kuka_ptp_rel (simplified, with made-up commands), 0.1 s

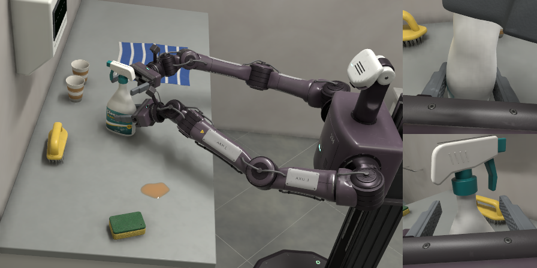R joints 75 38 -54 53 -30 30 61, 803 -192 186, 67 74 0, 74 -67 -1, 84. L joints 74 -17 -53 33 -8 -35 52, 803 -180 77, 87 -32 -38, -35 -94 0, 56. Torso joints 600. Camera 690 1361 1249, -8 -78 -62, -99 1 13

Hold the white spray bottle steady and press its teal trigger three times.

R: PTP_REL {A1 1.03, A2 -0.96, A3 -0.48, A4 -1.49, A5 -0.26, A6 0.22, A7 -0.10}
L: PTP_REL {A1 -0.03, A2 0.03, A3 -0.01, A4 0.11, A5 0.00, A6 -0.06, A7 0.01}
L: GRIP(52.4)
